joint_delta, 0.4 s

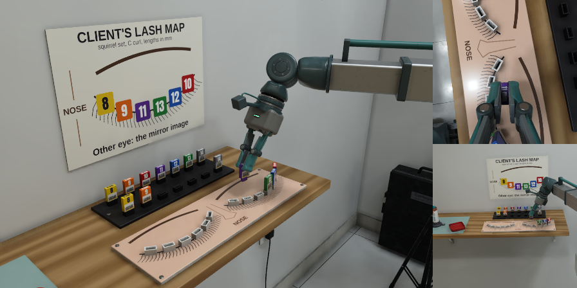R joints -24 90 141 120 26 -75 118, 724 407 84, 7 49 -87, 99 -12 1, 8. Torso joints 655. Camera 215 1049 461, 63 -68 -37, -73 -68 -1

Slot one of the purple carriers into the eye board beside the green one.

R500486483483499509499492
